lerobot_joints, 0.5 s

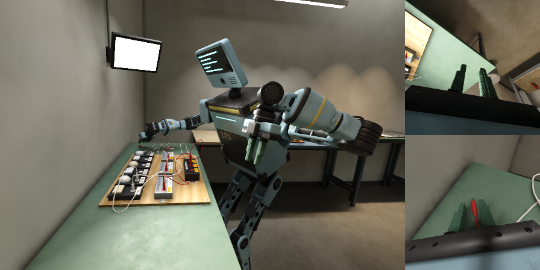R joints 17 68 5 98 18 -79 -96, 430 -712 35, 24 -73 -64, -95 -31 0, 27. L joints 148 89 -95 127 -81 102 -139, 367 418 244, 20 1 -98, -3 100 0, 27. Torso joints 413. Base. Camera 826 845 443, -51 -83 -21, -86 52 5
{"right_j1.pos": 16.9, "right_j2.pos": 68.3, "right_j3.pos": 4.5, "right_j4.pos": 97.8, "right_j5.pos": 18.0, "right_j6.pos": -79.1, "right_j7.pos": -96.3, "right_grip.pos": 24, "left_j1.pos": 147.7, "left_j2.pos": 89.0, "left_j3.pos": -94.8, "left_j4.pos": 127.4, "left_j5.pos": -80.7, "left_j6.pos": 102.0, "left_j7.pos": -139.3, "left_grip.pos": 24, "t1.pos": 413.1, "forward.pos": 0.0, "left.pos": 0.0, "turn_left.pos": 0.0}

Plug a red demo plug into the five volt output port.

{"right_j1.pos": 21.5, "right_j2.pos": 65.6, "right_j3.pos": -1.0, "right_j4.pos": 91.0, "right_j5.pos": 15.5, "right_j6.pos": -74.1, "right_j7.pos": -97.0, "right_grip.pos": 24, "left_j1.pos": 147.7, "left_j2.pos": 88.9, "left_j3.pos": -94.8, "left_j4.pos": 127.3, "left_j5.pos": -80.7, "left_j6.pos": 102.0, "left_j7.pos": -139.2, "left_grip.pos": 24, "t1.pos": 413.1, "forward.pos": 0.0, "left.pos": -0.1, "turn_left.pos": 0.0}
